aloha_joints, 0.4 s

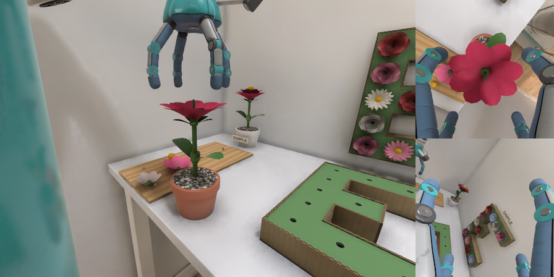R joints 53 54 4 115 -76 61 -92, 447 -180 479, 38 92 -7, 92 -38 -7, 126, tips 0 -73 123, 72 0 123, 0 72 123, -72 0 123. L joints 84 95 -57 134 -65 94 -36, 309 327 243, 0 1 -100, -11 -99 -1, 111, tips 0 62 123, 63 0 123, 0 -62 124, -62 0 123. Torso joints 384. Base. Head 52 17. Camera 136 73 240, 59 75 -30, 78 -62 0
[1.457, 1.667, -0.995, 2.342, -1.141, 1.636, -0.625, 0.88, 0.000, 0.062, 0.123, 0.063, 0.000, 0.123, 0.000, -0.062, 0.124, -0.062, 0.000, 0.123, 0.929, 0.936, 0.071, 2.004, -1.325, 1.068, -1.601, 1.00, 0.000, -0.073, 0.123, 0.072, 0.000, 0.123, 0.000, 0.072, 0.123, -0.072, 0.000, 0.123, 0.384, 0.000, 0.000, 0.000, 0.899, 0.299]

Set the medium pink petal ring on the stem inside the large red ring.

[1.460, 1.668, -0.993, 2.334, -1.132, 1.642, -0.613, 0.88, 0.000, 0.062, 0.123, 0.062, 0.000, 0.123, 0.000, -0.062, 0.124, -0.062, 0.000, 0.123, 0.929, 0.936, 0.071, 2.004, -1.324, 1.068, -1.601, 1.00, 0.000, -0.073, 0.123, 0.072, 0.000, 0.123, 0.000, 0.072, 0.123, -0.072, 0.000, 0.123, 0.384, 0.000, 0.000, 0.000, 0.899, 0.300]
